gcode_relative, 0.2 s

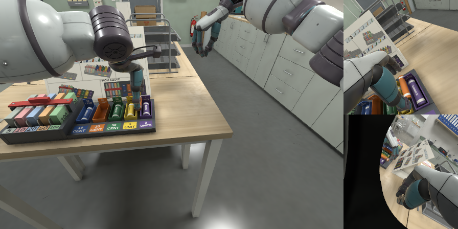R 928 -233 173, -1 0 -100, 0 100 0, 0, tips 21 52 153, 30 67 155, 6 67 154. L 756 56 78, 0 0 -100, -100 0 0, 94, tips 21 -1 154, 30 -115 155, 6 -115 155. Base. Head -7 39. Camera 266 -10 370, 78 -9 -62, -12 -99 0

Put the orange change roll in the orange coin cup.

T1 G91 G1 X0.0 Y0.0 Z0.0 A0.0 B0.0 C0.0 S0.5
T2 G91 G1 X0.1 Y-0.1 Z-11.2 A0.1 B0.0 C0.5 S93.7
